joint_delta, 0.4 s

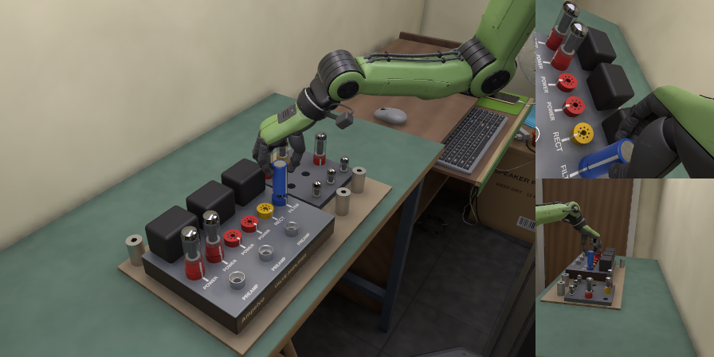R joints -4 17 104 -65 14, 458 -287 152, -3 -14 -99, 98 -18 0, 24, tips 15 27 124, 24 66 125, 6 66 125, -10 42 56. Torso joints 935. Base. Camera 635 435 653, -17 -80 -58, -98 21 -1

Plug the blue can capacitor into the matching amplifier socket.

R499495476524511485t501510498i498494498m500495498r500500500 B500500500
